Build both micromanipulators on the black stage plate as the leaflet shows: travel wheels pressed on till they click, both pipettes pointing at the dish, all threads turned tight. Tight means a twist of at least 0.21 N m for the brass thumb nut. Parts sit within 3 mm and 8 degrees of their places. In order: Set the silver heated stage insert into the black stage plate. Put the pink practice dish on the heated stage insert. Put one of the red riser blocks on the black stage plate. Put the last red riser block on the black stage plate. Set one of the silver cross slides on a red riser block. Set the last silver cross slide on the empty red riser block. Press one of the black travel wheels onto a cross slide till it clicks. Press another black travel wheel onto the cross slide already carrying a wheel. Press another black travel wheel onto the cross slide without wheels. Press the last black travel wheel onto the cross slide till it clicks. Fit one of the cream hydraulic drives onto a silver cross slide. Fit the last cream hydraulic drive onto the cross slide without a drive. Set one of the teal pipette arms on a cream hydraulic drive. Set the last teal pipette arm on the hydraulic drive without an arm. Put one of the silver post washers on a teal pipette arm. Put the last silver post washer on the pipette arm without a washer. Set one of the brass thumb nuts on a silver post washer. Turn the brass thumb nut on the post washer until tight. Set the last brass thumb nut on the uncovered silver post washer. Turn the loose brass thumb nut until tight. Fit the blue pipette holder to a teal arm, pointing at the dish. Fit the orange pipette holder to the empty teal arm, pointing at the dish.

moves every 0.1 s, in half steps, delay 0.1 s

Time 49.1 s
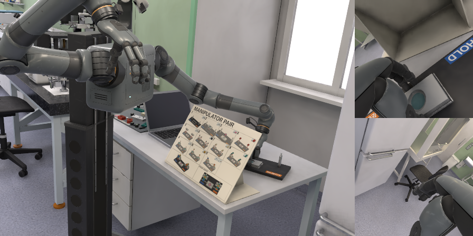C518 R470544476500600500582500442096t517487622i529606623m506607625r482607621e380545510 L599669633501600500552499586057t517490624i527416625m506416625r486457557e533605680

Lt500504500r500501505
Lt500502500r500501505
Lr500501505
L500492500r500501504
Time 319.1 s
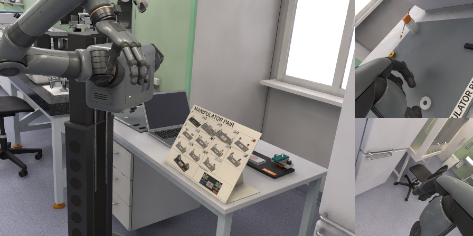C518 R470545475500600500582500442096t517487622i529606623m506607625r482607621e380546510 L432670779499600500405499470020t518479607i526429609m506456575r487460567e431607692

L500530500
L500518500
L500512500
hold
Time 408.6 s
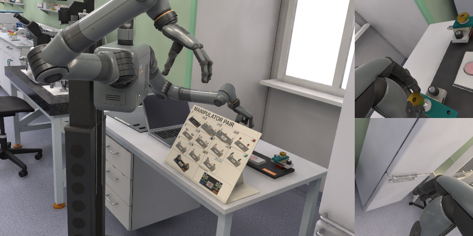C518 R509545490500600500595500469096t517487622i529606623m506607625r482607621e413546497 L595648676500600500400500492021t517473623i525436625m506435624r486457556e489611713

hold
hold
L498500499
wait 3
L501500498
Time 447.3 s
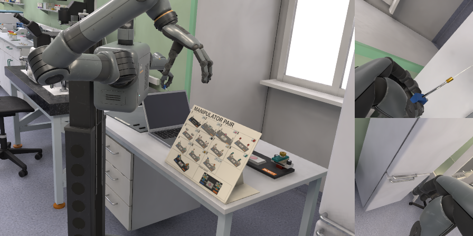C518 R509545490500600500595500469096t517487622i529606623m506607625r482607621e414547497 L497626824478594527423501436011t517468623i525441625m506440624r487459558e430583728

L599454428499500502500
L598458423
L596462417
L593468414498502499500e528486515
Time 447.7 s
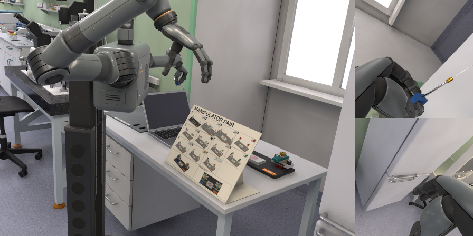C518 R509545490500600500595500469096t517487622i529606623m506607625r482607621e414547497 L515618809478594527423500436011t517468623i525441625m506440624r487458557e435582731

L587472408
L585476405
L583480399
L578486396
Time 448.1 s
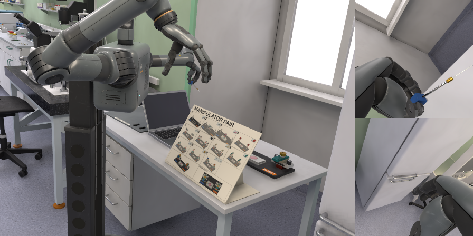C518 R509545490500600500595500469096t517487622i529606623m506607625r482607621e414547497 L537612786478594527423500436011t517468623i525441625m506440624r487458557e442579734

L574492394499502502500
L572496391e553476515
L566500388e554474513
L561504385e558474510
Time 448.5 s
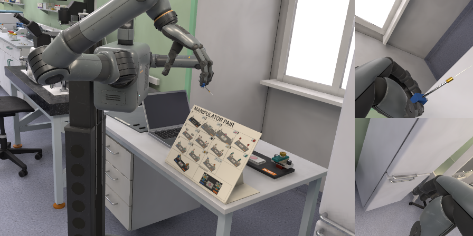C518 R509545490500600500595500469096t517487622i529606623m506607625r482607621e414547497 L551611766478594527422500437011t517468623i525441625m506440624r487458557e454575737

L559508384e566468508
L557512385e570460505
L551516387
L545520390
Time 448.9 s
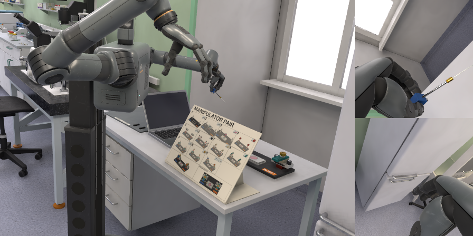C518 R509545490500600500595500469096t517487622i529606623m506607625r482607621e414547497 L565614737478594527422500437011t517468623i525441625m506440624r487458557e469567738

L540524395
L539526396
L539532389498502499500
L540540383
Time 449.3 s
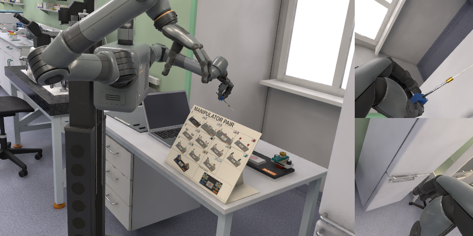C518 R509545490500600500595500469096t517487622i529606623m506607625r482607621e414547497 L573619714478594527422500437011t517468623i525441625m506440624r487458557e486572734

L539544380e584576449
L536548381500502500500
L532554385
L530562389
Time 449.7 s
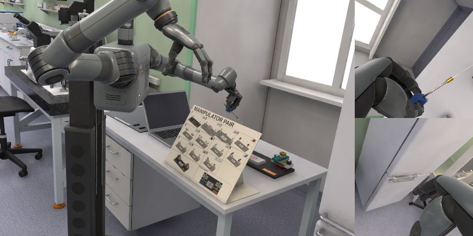C518 R510545490500600500595500469096t517487622i529606623m506607625r482607621e414547497 L580628691478594527422500438011t517468623i525441625m506440624r487458557e504588721

L527568399
L523574410
L516570436e526530451
L507556465
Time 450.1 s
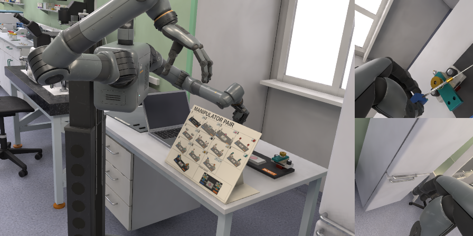C518 R509545490500600500595500469096t517487622i529606623m506607625r482607621e414547497 L586643670478594527422499438011t517468623i525441625m506440624r487458557e513598706

L501536489
hold
hold
hold
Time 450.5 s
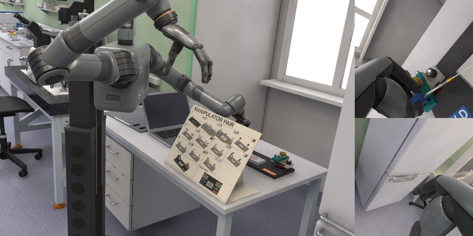C518 R509545490500600500595500469096t517487622i529606623m506607625r482607621e414547497 L587650668478594527422500438011t517468623i525441625m506440624r487458557e514599705

L500500500
L500502500502502496500
L501502503503506495500
L501504503503506495500
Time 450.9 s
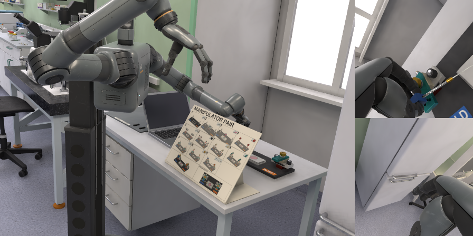C518 R509545490500600500595500469096t517487622i529606623m506607625r482607621e414547497 L587650668480594528421501439011t517468623i525441625m506440624r487458557e513599705

L502506501
L500508500
L500508500
L500506500
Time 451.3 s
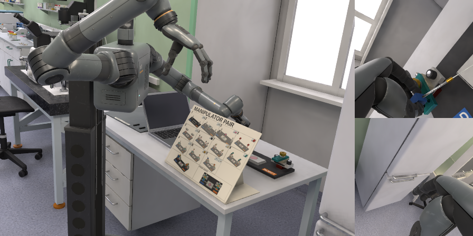C518 R509545490500600500595500469096t517487622i529606623m506607625r482607621e414547497 L587651668482594529420503441011t517468623i525441625m506440624r487458557e513600706

L498508499
L500512500
L502500501
L500500500
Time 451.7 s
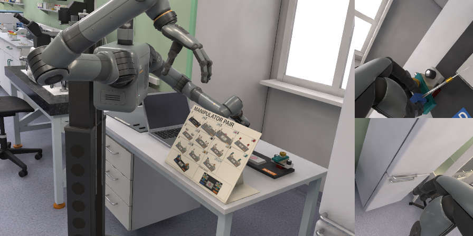C518 R509545490500600500595500469096t517487622i529606623m506607625r482607621e414547497 L587652668483594529420504440011t516468623i525441625m506440624r487458557e513600705

hold
hold
hold
L500500500
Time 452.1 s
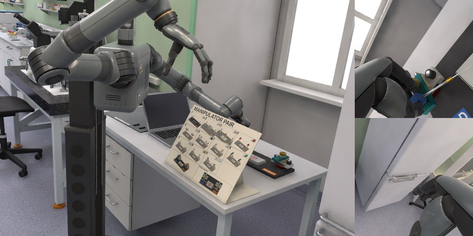C518 R509545490500600500595500469096t517487622i529606623m506607625r482607621e414547497 L587652668482594529420503441011t517468623i525441625m506440624r487458557e513600705

hold
L500502500
L500504500
L500506500
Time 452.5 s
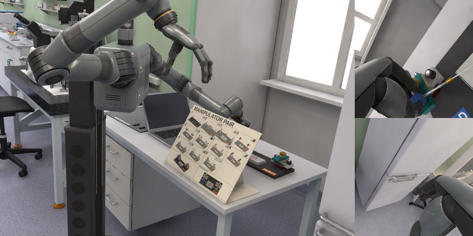C518 R509545490500600500595500469096t517487622i529606623m506607625r482607621e414547497 L587652668482594529420503441011t517468623i525441625m506440624r487458557e513600705

hold
hold
hold
hold
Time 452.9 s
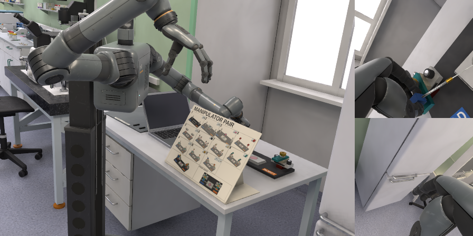C518 R509545490500600500595500469096t517487622i529606623m506607625r482607621e414547497 L587653668482594529420503440011t517468623i525441625m506440624r487458557e512600705

L500500500
L500504500
L500506500
L500506500
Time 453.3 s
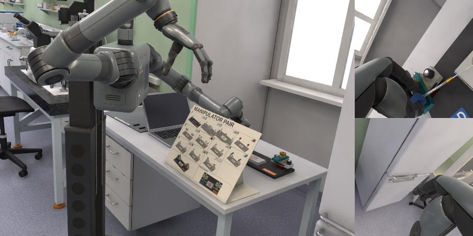C518 R509545490500600500595500469096t517487622i529606623m506607625r482607621e414547497 L587653668482594529420503440011t517468623i525441625m506440624r487458557e512600705

L500504500
hold
hold
Lt503487497i499508498m500505498r500499500
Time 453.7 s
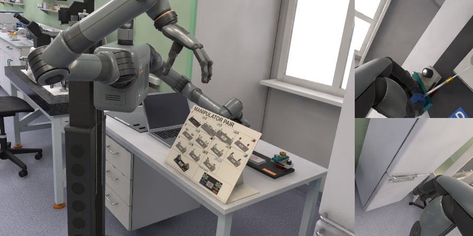C518 R509545490500600500595500469096t517487622i529606623m506607625r482607621e414547497 L587654668482594529420503440011t517468623i525441625m506440624r486458557e512601705

Lt501495499i500503499m500502499
Lt500501500i500499500m500499500r500501500
Lr500501500
Lt500502500i500498500m500498500
Lt500502500i500498500m500498500
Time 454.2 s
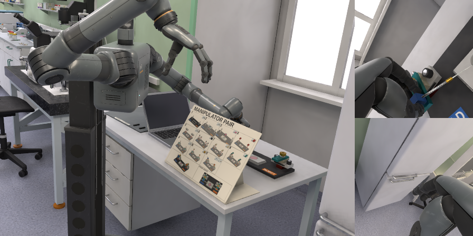C518 R509545490500600500595500469096t517487622i529606623m506607625r482607621e414547497 L587654668482594529420503441016t517471624i525438625m506438624r487458557e512601705

Lt500504500i500495500m500495500
Li501495500m500494500r500501505
Lt500501500m500496500r500502506
Lm500496501r500501507
Lr500500505
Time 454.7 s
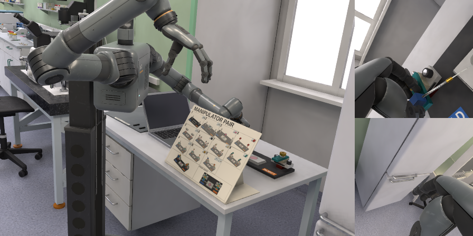C518 R509545490500600500595500469096t517487622i529606623m506607625r482607621e414547497 L587654668482594529420503440023t517474623i525433625m506435624r487460562e512601705

L502482501m500496501
L503456504r500500502
L510436528495504497500m500499500
L517426557489510494500t500502500i500498500
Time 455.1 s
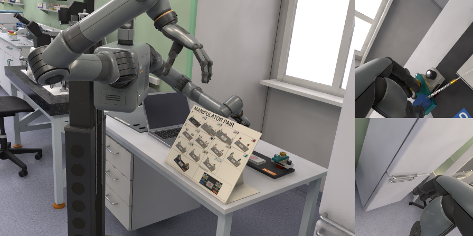C518 R510545490500600501595500469096t517487622i529606623m506607625r482607621e414547497 L588646670484595528419503441025t517473624i525433625m506431625r487460566e512598708

L504408573480516491500t500503500i500497500m500499500e451440585
L485392571471524487500
L479384561467526485500
L482386551470526489500
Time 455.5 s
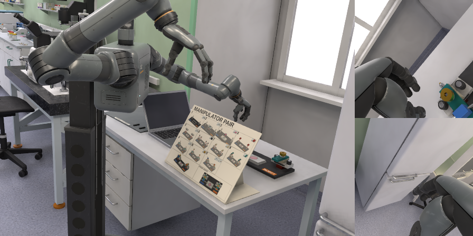C518 R509545491500600500595500469096t517487622i529606623m506607625r482607621e414547497 L587624684496599511411501454029t517476624i526430625m506430625r487460566e497583727

L494410537479520493500
L506440526486510497500
L510470515494504499500
L505490507
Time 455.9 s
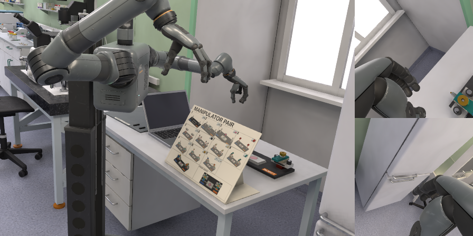C518 R509545490500600501595500469096t517487622i529606623m506607625r482607621e414547497 L587609690500600500407500464030t517476624i526430625m506430625r487460566e489574733

hold
hold
hold
hold
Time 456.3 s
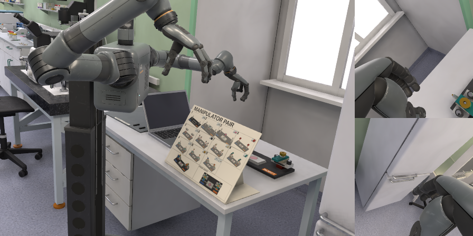C518 R509545490500600500595500469096t517487622i529606623m506607625r482607621e414547497 L587609690500600500407500464030t517476624i526430625m506430625r487460566e489573733

hold
L500502500
hold
hold
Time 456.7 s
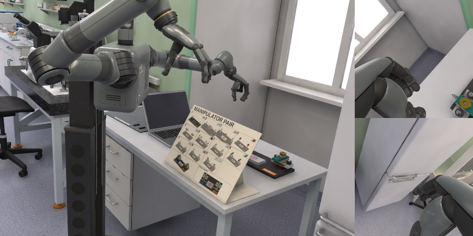C518 R509545490500600500595500469096t517487622i529606623m506607625r482607621e414547497 L587609690500600500407500464030t517476624i526430625m506430625r487460566e489574733

L500500500
B500500505
B500500516
B500500531
R503500504 L500500504 B500500545
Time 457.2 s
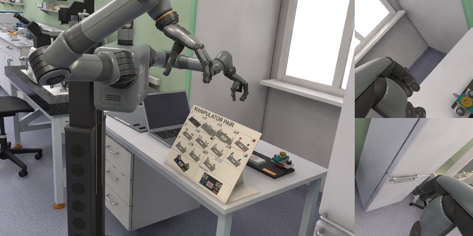C518 R514545493500600501596500473096t517487622i529606623m506607625r482607621e419547496 L584609696500600500408500460030t517476624i526430625m506430625r487460566e484574735

B500500556
L500502504 B500500564
B500500570
R500498500 L497500500 B500500574
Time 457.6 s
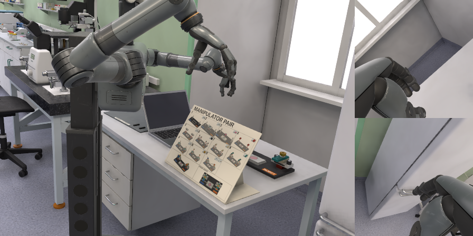C518 R533545507500600501599500488096t517487622i529606623m506607625r482607621e441547494 L569610719500600500416500446030t517476624i526430625m506430625r487460566e460573741

L497498500 B500500576
B500500575
B500500572
B500500565
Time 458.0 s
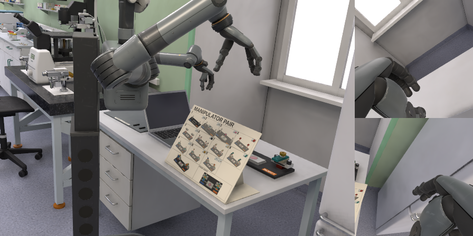C518 R556545534500600500599500514096t517487622i529606623m506607625r482607621e467547497 L538609748500600500432500427030t517476624i526430625m506430625r487460566e431573742

B500500557
B500500546
L502500499 B500500534
L503500498 B500500520
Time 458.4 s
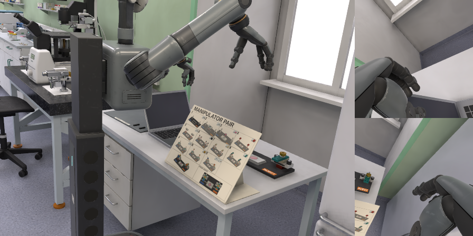C518 R565545550500600500596500527096t517487622i529606623m506607625r482607621e484547503 L519610760500600500442500418030t517476624i526430625m506430625r487460566e412573740

R498502496
L503498496
R500500496
hold
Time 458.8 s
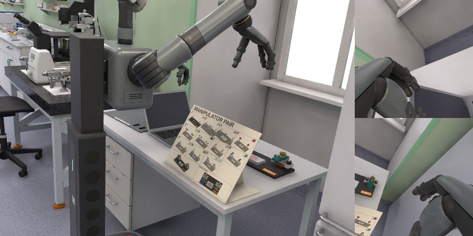C518 R567545553500600500596500529096t517487622i529606623m506607625r482607621e485547503 L516609761500600500444500417030t517476624i526430625m506430625r487460566e411574740

hold
hold
L494496510
L485492523499502498500
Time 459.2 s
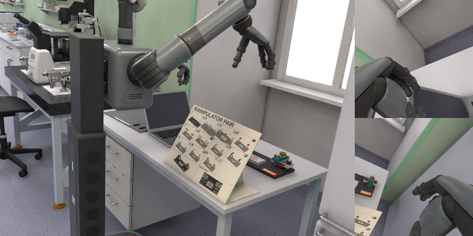C518 R567545552500600500596500529096t517487622i529606623m506607625r482607621e485547503 L516609762500600500444500417030t517476624i526430625m506430625r487460566e411573740

L466496549494506492500
L447504572488508486500
L435520587481512476500e430516469
L431540589475516468500e438552462
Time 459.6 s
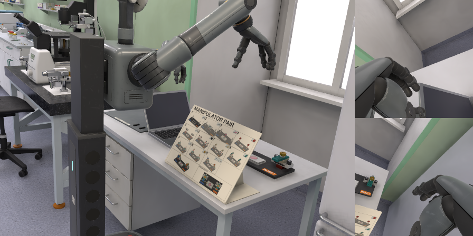C518 R567545552500600501596500529096t517487622i529606623m506607625r482607621e485547503 L508609773507600494440499420030t517476624i526430625m506430625r487460566e399572735

L441568578470518464500
L459590559467518463500
L487608527469518466500
L511612495472516472500
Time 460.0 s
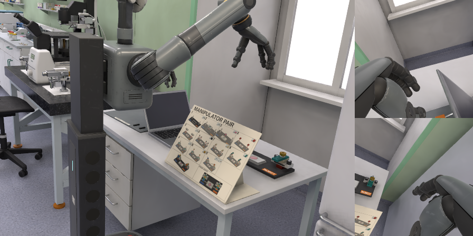C518 R567545553500600501596500529096t517487622i529606623m506607625r482607621e485547503 L497625787531590469430499429030t517476624i526430625m506430625r487460566e395588729

L526604471480512479500
L531588464486508487500
L527566468
L518544477
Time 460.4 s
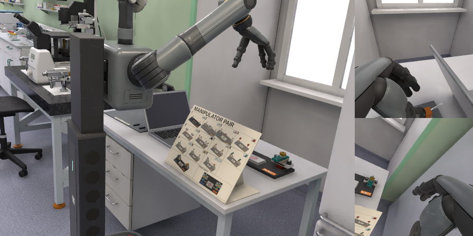C518 R567545553500600500596500529096t517487622i529606623m506607625r482607621e485547503 L504648781539579453424500435030t517476624i526430625m506430625r487460566e402601726

L508522489
hold
hold
hold
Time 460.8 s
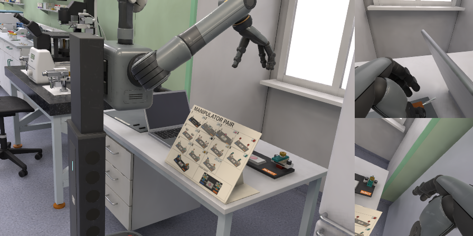C518 R567545552500600500596500529096t517487622i529606623m506607625r482607621e485547503 L505651779539580454424500435030t517476624i526430625m506430625r487460566e402602725

L500500500
hold
L499510498
L499520498502500499500
L499524498
L500524500t500496500i500504500m500503500
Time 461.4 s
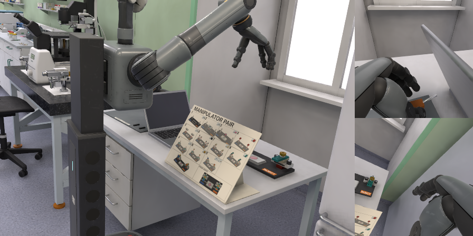C518 R567545552500600500596500529096t517487622i529606623m506607625r482607621e485547503 L505654779539580455424500435030t517476624i526430625m506430625r487460566e403603724

L500520500t500494500i499507500m500505500
L500516500m500505500
Lt500496500i499507500m500506500
Lt500496500i499507500m500506500
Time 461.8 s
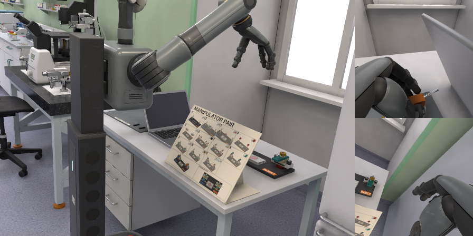C518 R567545553500600500596500529096t517487622i529606623m506607625r482607621e485547503 L505657779539580454424500435016t517470624i525439625m506437625r487460566e404605724

Lt500496500m500506500
Lt500499500i500503499m500501500
Lt501493498i500505498m500502498r500500499
Lt502487496i499508497m500505497r500500497
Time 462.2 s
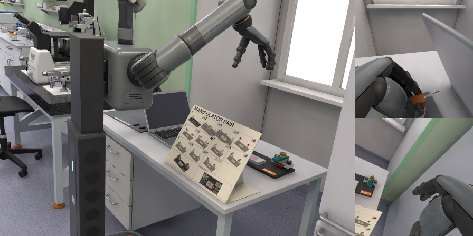C518 R567545552500600500596500529096t517487622i529606623m506607625r482607621e485547503 L505657779539580455424500435013t516469624i525441625m506439625r487460566e404605724

Lt502484495i499509497m500507497
Lr500500497
Lt502485495i499510496m500507497r500500497
Lr500500497
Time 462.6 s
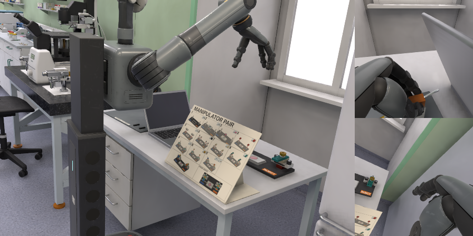C518 R567545553500600500596500529096t517487622i529606623m506607625r482607621e485547503 L505657779539580454424500435011t517468623i525441625m506440624r487460562e404605724

Lr500500497
L500498500
Li499510497r500499497
hold
hold
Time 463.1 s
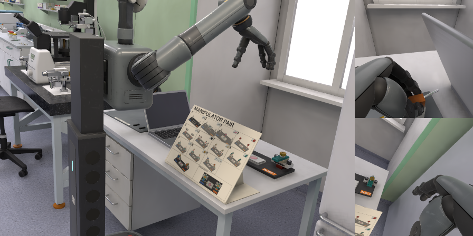C518 R567545553500600500596500529096t517487622i529606623m506607625r482607621e485547503 L505657779539580454424500435011t517468623i525441625m506440624r487459558e404605724

L499478498r500499499
L500456504501498502500
L506434538508488507500
L512420572514480515500
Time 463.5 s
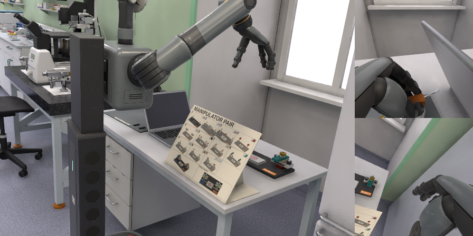C518 R567545553500600500596500529096t517487622i529606623m506607625r482607621e485547503 L505651780539581456425500434011t517468623i525441625m506440624r487458557e402601726

L522410587521474523500
L532410585523468527500
L550408562522466529500
L569408530522464534500
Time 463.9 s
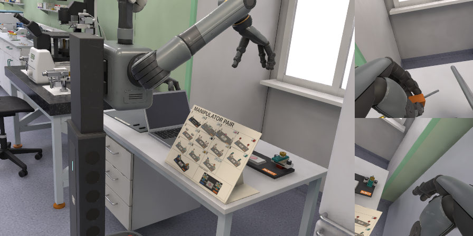C518 R567545553500600500596500529096t517487622i529606623m506607625r482607621e485547503 L512630800529593478443499418011t517468623i525441625m506440624r487458557e411590735

L587422480522464534500
L596444437519466533500
L599466420515470530500
L596476424511474526500
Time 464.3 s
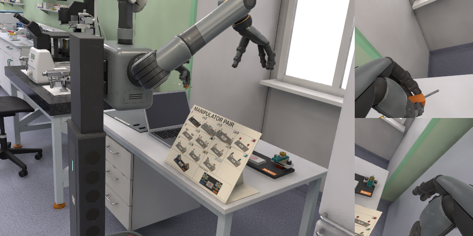C518 R567545552500600500596500529096t517487622i529606623m506607625r482607621e485547503 L528618793512599495463499407011t517468623i525441625m506440624r487458557e433587739

L577490445507484519500
L553500468504492512500
L527504486
hold
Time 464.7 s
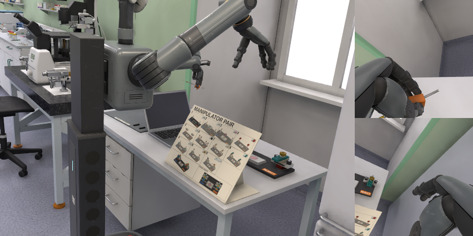C518 R567545552500600500596500529096t517487622i529606623m506607625r482607621e485547503 L543616783500600500474500403011t517468623i525441625m506440624r487458557e449587737

L497500499500500500500
hold
hold
B500500495
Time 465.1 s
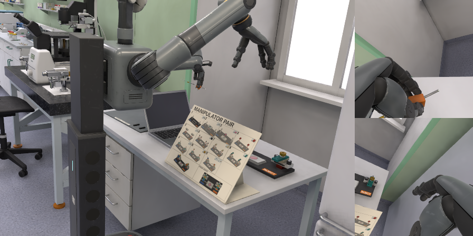C518 R567545553500600500596500529096t517487622i529606623m506607625r482607621e485547503 L542616783500600500474500403011t517468623i525441625m506440624r487458557e449587737

B500500485
B500500473
R498500496 L503498496 B500500462
B500500453
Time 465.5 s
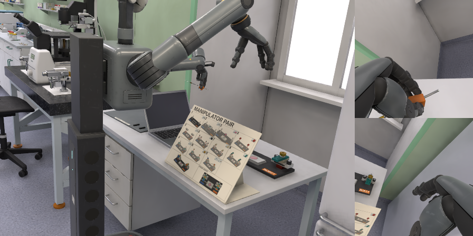C518 R562545544500600500597500522096t517487622i529606623m506607625r482607621e477547500 L554616776500600499468500405011t517468623i525441625m506440624r487458557e457587736

R500500496 L502498496 B500500445
B500500438
R499500498 L502498499 B500500432
B500500427
